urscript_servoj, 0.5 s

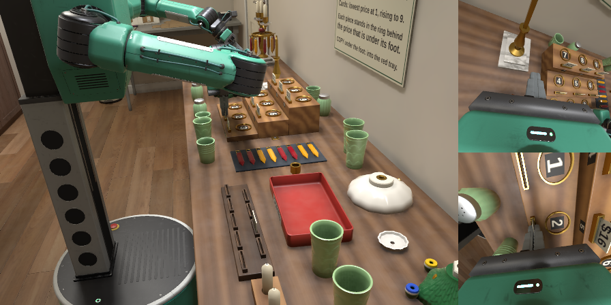R joints 73 7 -95 102 72 -87 7, 435 88 806, 0 0 -100, 100 -1 0, 1. L joints 84 83 -95 125 -121 41 -123, 562 356 945, 66 -26 -70, -8 -96 27, 0. Torso joints 598. Base. Camera 304 -1229 1313, 9 89 -46, 99 -14 -6
servoj([1.2811, 0.1306, -1.6570, 1.7865, 1.2616, -1.5138, 0.1138]) # right
rq_move(254) # right
servoj([1.4648, 1.4417, -1.6531, 2.1884, -2.1150, 0.7176, -2.1440]) # left
rq_move(255) # left
set_torso([0.598])
set_base([0.000, 0.000, 0.0000])

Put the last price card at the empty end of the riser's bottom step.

servoj([1.2814, 0.1302, -1.6570, 1.7870, 1.2595, -1.5131, 0.1150]) # right
rq_move(214) # right
rq_move(254) # left
